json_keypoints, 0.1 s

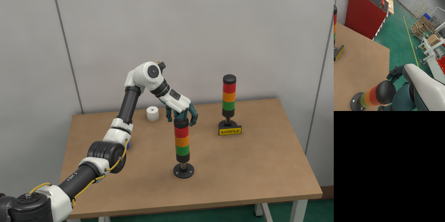R 527 -571 1084, 0 0 -100, -30 -96 0, 64, tips 15 7 125, 24 86 125, 6 86 126, -10 40 61, -21 39 56. Base. Camera -618 -554 2021, 79 2 -61, -2 -100 -6
{"arm": {"points": [527.1, -571.8, 1203.9, 539.8, -531.1, 1084.1, 514.9, -611.5, 1083.7], "thumb": [14.5, 7.0, 124.6], "index": [23.9, 86.3, 125.4], "middle": [6.4, 86.0, 125.5], "ring": [-9.6, 40.0, 61.3], "little": [-21.4, 39.4, 55.6]}, "base": [0.0, 0.0, 0.000]}

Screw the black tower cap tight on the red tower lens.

{"arm": {"points": [527.5, -572.7, 1203.7, 523.6, -530.0, 1083.9, 531.3, -614.2, 1083.5], "thumb": [14.5, 6.9, 124.6], "index": [23.9, 86.1, 125.5], "middle": [6.3, 86.9, 125.5], "ring": [-9.6, 39.9, 62.6], "little": [-21.3, 39.5, 57.9]}, "base": [0.1, 0.0, 0.000]}
